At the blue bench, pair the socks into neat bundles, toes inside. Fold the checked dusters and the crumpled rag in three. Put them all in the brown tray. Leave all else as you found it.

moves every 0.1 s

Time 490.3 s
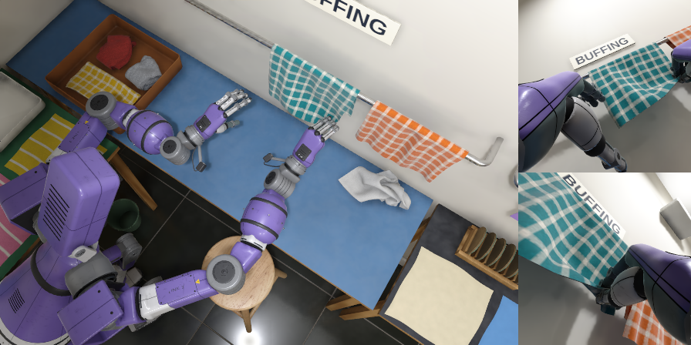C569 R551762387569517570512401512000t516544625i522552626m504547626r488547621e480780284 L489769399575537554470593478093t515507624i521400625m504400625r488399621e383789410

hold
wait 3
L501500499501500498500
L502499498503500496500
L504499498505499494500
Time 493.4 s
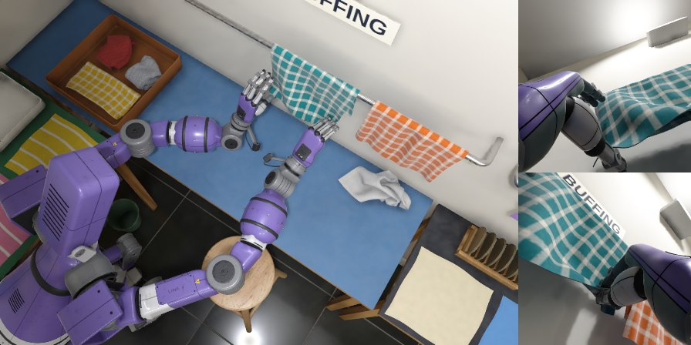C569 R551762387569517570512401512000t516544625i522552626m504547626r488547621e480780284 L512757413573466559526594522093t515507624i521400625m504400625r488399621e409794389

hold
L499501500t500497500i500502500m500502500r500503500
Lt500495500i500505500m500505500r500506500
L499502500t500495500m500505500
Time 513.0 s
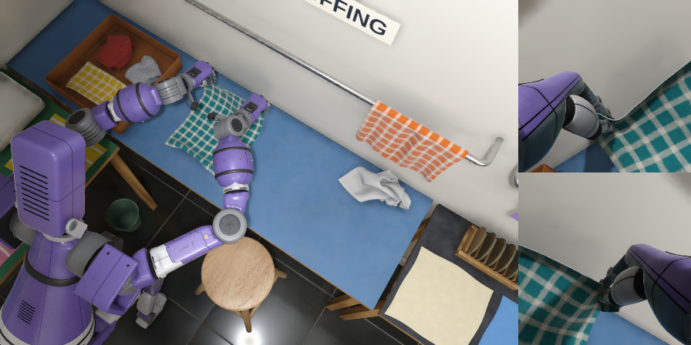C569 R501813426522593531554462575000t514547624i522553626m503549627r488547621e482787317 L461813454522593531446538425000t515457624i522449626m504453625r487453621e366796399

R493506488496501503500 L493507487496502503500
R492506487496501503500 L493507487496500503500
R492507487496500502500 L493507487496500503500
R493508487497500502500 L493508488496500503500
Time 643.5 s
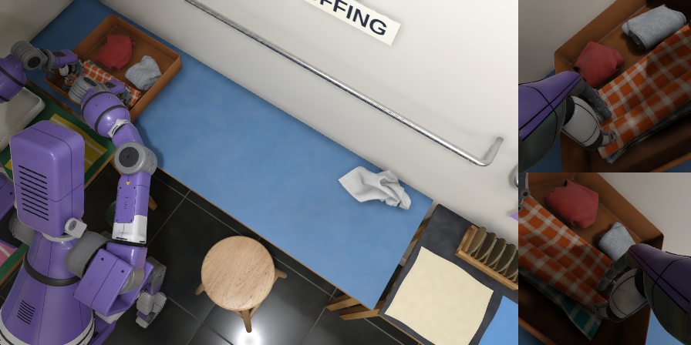C569 R377825439495599490546511588020t515529625i521564625m504564625r488565622e415774362 L336825465494599491444489418020t515471624i521435626m504436626r488435621e278786394

R500501500 L499501500
R500502499 L500502500
hold
R500501500 L500501499
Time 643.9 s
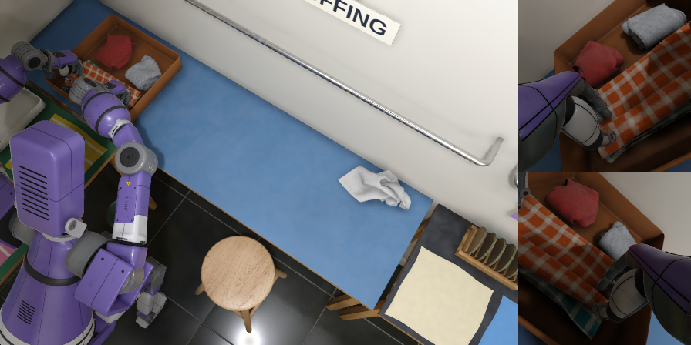C569 R377826438495599490546511588020t515529625i521564625m504564625r488565622e416774362 L336825466494599491444489418020t515471624i521435626m504436626r488435621e278787394

L500501499
R499501500
hold
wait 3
L500501500
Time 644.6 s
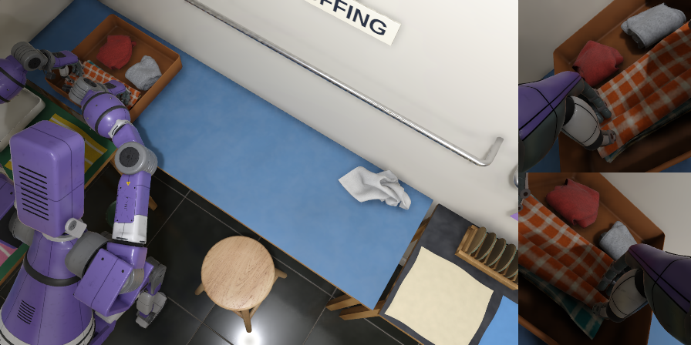C569 R376826439495599490546511588020t515529625i521564625m504564625r488565622e415774362 L336826465494599491444489418020t515471624i521435626m504436626r488435621e278787394

R500501500
L500501500
R500502500 L500501500
hold
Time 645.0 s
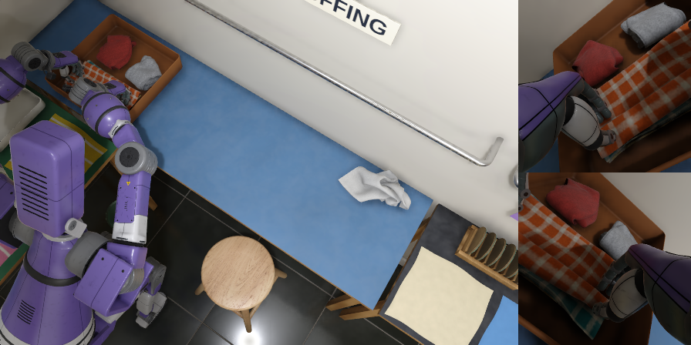C569 R376826439495599490546511588020t515529625i521564625m504564625r488565622e416774362 L336826465494599491444489418020t515471624i521435626m504436626r488435621e278787394

L500501500
R500501500 L500501500
hold
L500501500
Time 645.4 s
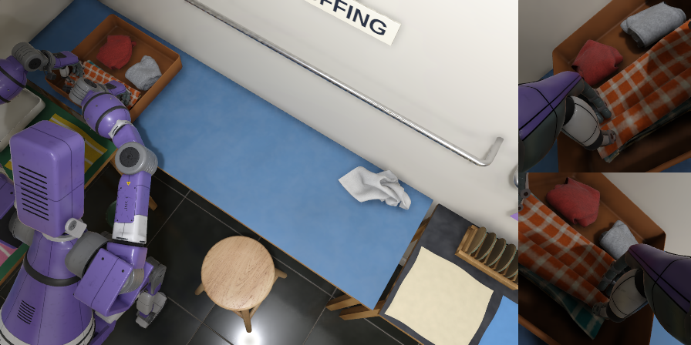C569 R376827439495599490546511588020t515529625i521564625m504564625r488565622e416775362 L336826465494599491444489418020t515471624i521435626m504436626r488435621e278787394

R500501500 L500502500
hold
R500502500 L499501500
hold
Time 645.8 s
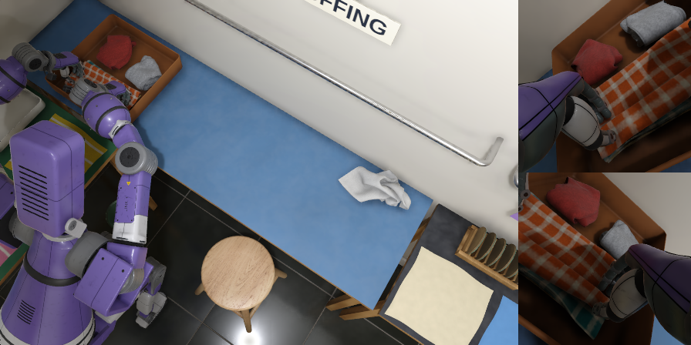C569 R376827439495599490546511588020t515529625i521564625m504564625r488565622e416775362 L336827465494599491444489418020t515471624i521435626m504436626r488435621e278787394

L500501500
R500501500
L500501500
hold
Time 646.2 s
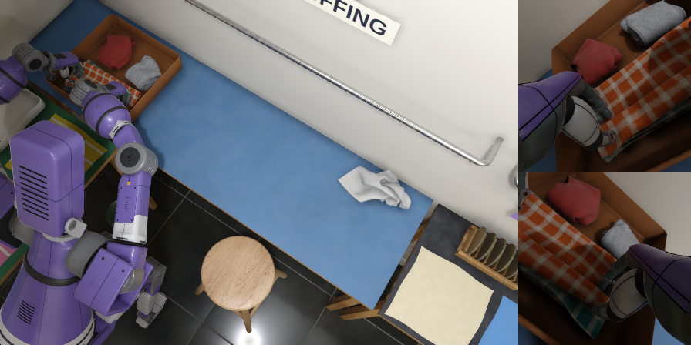C569 R376828439495599490546511588020t515529625i521564625m504564625r488565622e416775362 L336827465494599491444489418020t515471624i521435626m504436626r488435621e278787394

hold
hold
R500500498t500506500i500495500m500495500r500495500 L500500499t500495500i500507499m500506499r500505500
R499500497e502503501 L499501498
Rt500506500i500495500m500495500r500495500e502506501 L498501497i500506500m500506500r500505500
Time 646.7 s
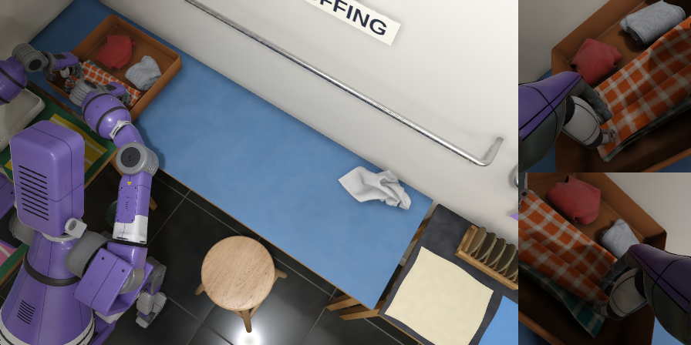C569 R376827438495599490546511588013t515533625i521561626m504561625r488562622e416775362 L336828465494599491444489418012t515467624i521440625m504440625r488439622e277787393

R499500498t500505500i500494500m500495500r500495500 Lt500496500i500504500m500505500r500505500
R499500498t500505500i500495500m500495500r500495500 L498500498t500496500i500504500m500505500r500505500
R499500497t500505500i500494500m500495500r500495500 L499500497t500496500i500505500m500505500r500505500
R499500497t500505500i500494500m500495500r500495500 L499500497t500496500i500505500m500505500r500505500
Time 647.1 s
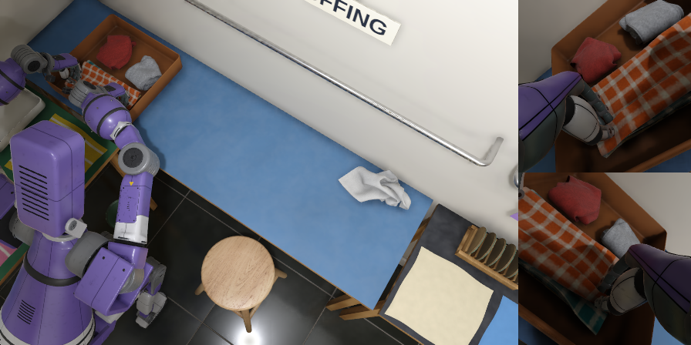C569 R376828437495599490546511588003t515538625i521556626m504556625r488556622e417776362 L335828464494599491444489418004t515464624i521445625m504445625r488444622e276787392

R499499498t500506500i500494500m500495500r500495500 L499500498t500496500i500505500m500505500r500505500
R499500499t500508499i500493498m500494499r500494500 Lt500495500i500506499m500505500r500505500
R499500499m500493499r500494500 Lt500494500i500506499m500505500r500505500
Rt501513496i499492498m500496498 Lt500493499r500504500
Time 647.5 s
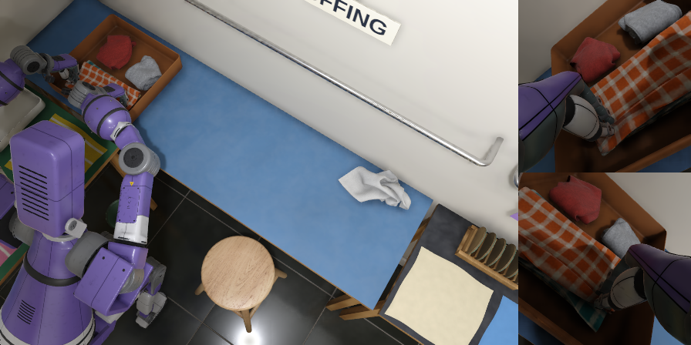C569 R375827436495599490546511588000t515538626i522551626m504552626r487550622e417776362 L335828463494599491444489418000t515462625i521448626m504450626r487450622e276787392

Rt503529489i498485494m501492496 Lt501489497i499507498m500503498
Rt505542480i497478489m501488493 Lt503474489i498515494m501507495
Rt506543477i497474487m501487493 Lt505461480i497522489m501511493
Lt506459477i498525487m501512493
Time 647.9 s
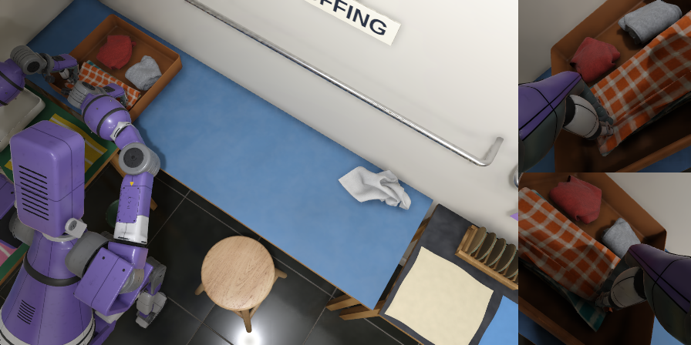C569 R375827436495599490546511588000t514541626i520551626m502550626r488547622e417776362 L335828463494599491444489418000t514461625i519449626m504451626r487453622e276787392

L499500500
hold
Ri496476487 Lm499513493
hold
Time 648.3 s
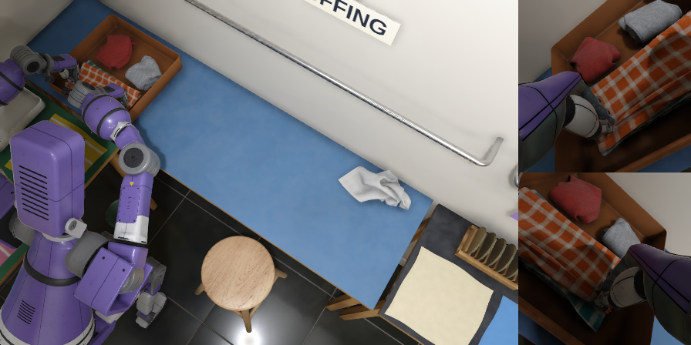C569 R375827436495599490546511588000t515541626i522550626m504550626r488547622e417776362 L335828463494599491444489418000t515457624i521450625m506451626r487453622e276787392

L500500500t506463479
Lt507469482
R500497500501500499500 L500497500501500499500t507469482
R500493500i496475487 L500493500i497520489
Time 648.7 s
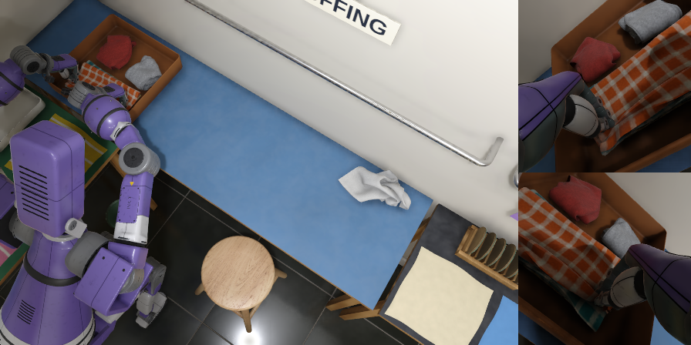C569 R375827436495599490546511588000t515541626i522551626m504550626r488547622e417776362 L335828463494599491444489418000t513452622i521453624m504452625r487453622e276787392

R500491500502500499500 L500490500502500498500
R500490500502500499500 L500490500502500498500
R500490500503500499500 L500490500502500498500
R499490500503500499500 L500490500502500499500i497520489
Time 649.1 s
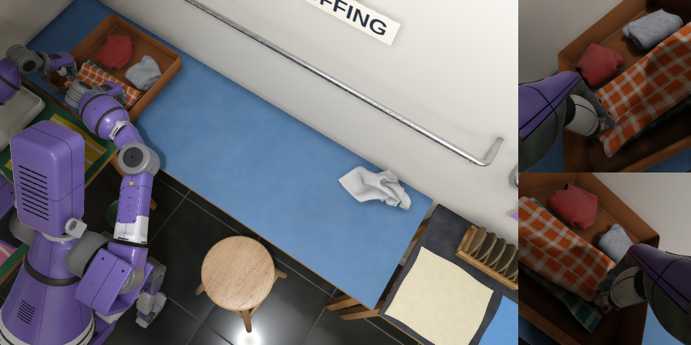C569 R375823436497600494546507589000t515541626i522551626m504550626r488547622e418774362 L335823463497600494443494418000t513451622i521453624m504452626r487453622e275787391

R500490500502500499500 L500490500502500499500
R500490500502500499500 L500490500502500499500
R500493500 L500492500
Lt502504502i500497501m500498500r500496500
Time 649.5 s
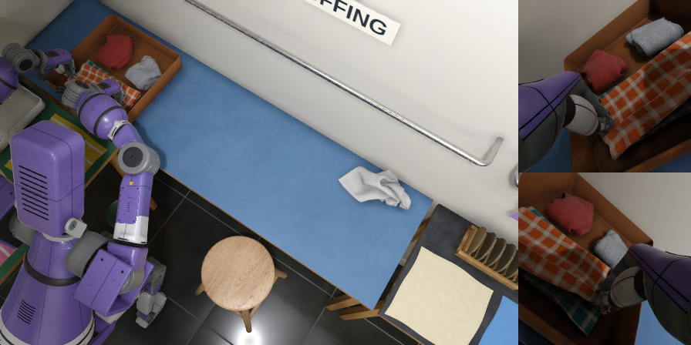C569 R375820437498600497546504589000t515541626i522551626m504550626r488547622e418772361 L335820463498600497443496418000t513451622i521453624m504452626r487453622e274786390

Lt501505501
L500501500500500499500t501504501m499498500r500497500
Lt501498498i500504499m499500499
L500500500
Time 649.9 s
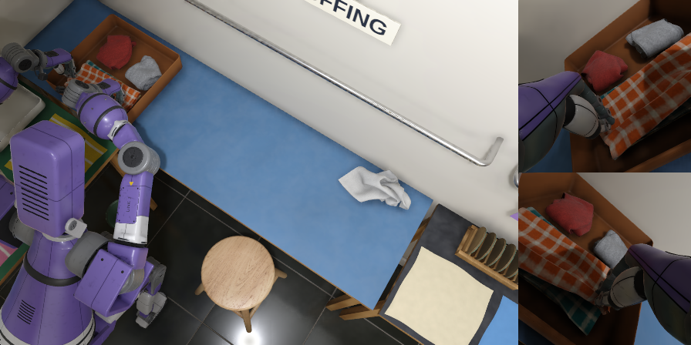C569 R375819437498600497546504589000t515541626i522551626m504550626r488547622e418772361 L335819463499600497443497418000t513453622i522449626m503450626r487449622e274786390

Lt501503500i500501500m500499500
Lt500504501m500499501
Lt500503500
Lt500502500
Li501500500
Li501499500m499498500
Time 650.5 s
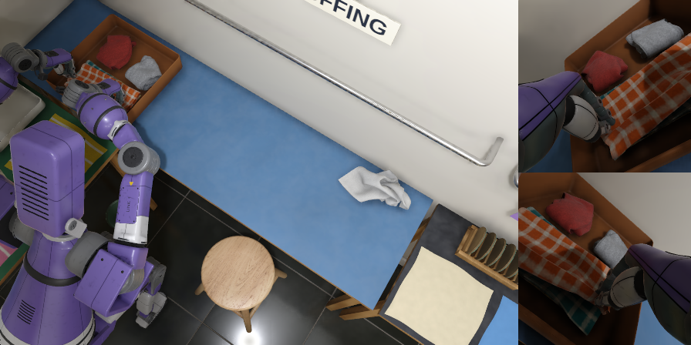C569 R375819437498600497546504589000t515541626i522551626m504550626r488547622e418772361 L335819463499600497443497418000t513454622i523451625m503450626r487449622e274786390

L501500500499500501500t500506501i502494502m499494501r500496500
L502500501497500502500t500516501i501485502m498488501r500492500
L502501502496500503500t500521501i501481502m499483502r500488500
L503502502495500504500t500516501i500484501m500486500r500491499
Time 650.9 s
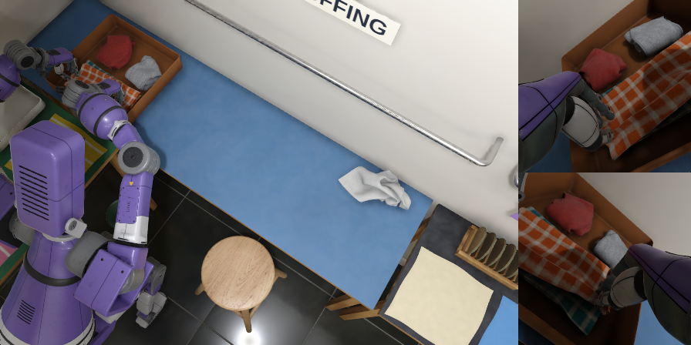C569 R375819437498600497546504589000t515541626i522551626m504550626r488547622e418772361 L335820464496600493444492418020t512471623i524437628m501436627r487440622e276786392

L502503502494499505500t501508501i499491499m500491500
L502503502494500505500i499496499m502498499r500493500
L502504501495500505500i499499499m502500499
L501506500495500504500i499500499
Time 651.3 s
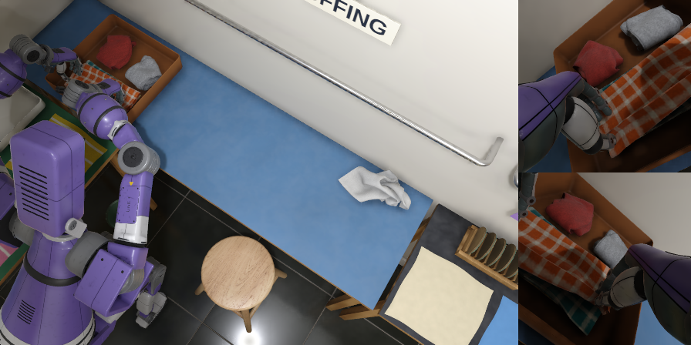C569 R375819437498600497546504589000t515541626i522551626m504550626r488547622e418772361 L336821464489598485445481419029t513476624i523431627m503431626r487432621e281786396

L501509499495500504500t501499500i499500499
L500511499495500503500
L500511499496500503500t501499500i499501499m501501499
L499509499497500502500t501499501
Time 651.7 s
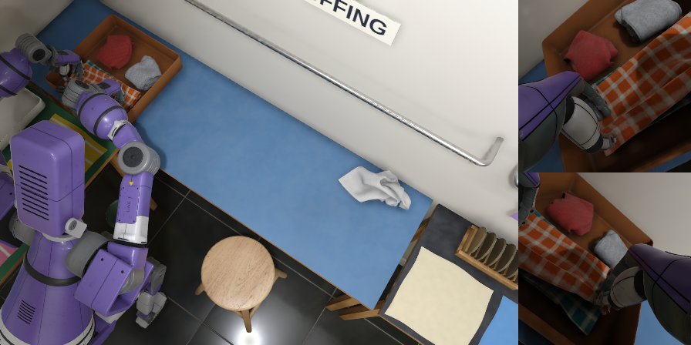C569 R375819437498600497546504589000t515541626i522551626m504550626r488547622e418772361 L336825463485597479446474420028t514475624i522432626m504431626r487432621e284786398

Lm500501500
hold
L501500500
hold
Lt500497500i500502500m500503500r500502500
Lt500495500i500504500m500506500r500504500
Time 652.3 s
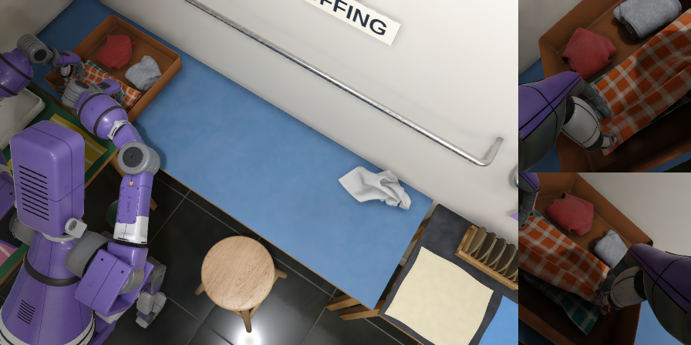C569 R375819437498600497546504589000t515541626i522551626m504550626r488547622e418772361 L336826463484596478446473420027t515474625i521433625m504432626r487432621e284787398

L499501499t500495500i500504500r500504500
L499501498t500495500i500504500m500506500r500504500
L498502498t500495500i500504500m500506500r500504500
Lt500495500i500504500m500506500r500504500
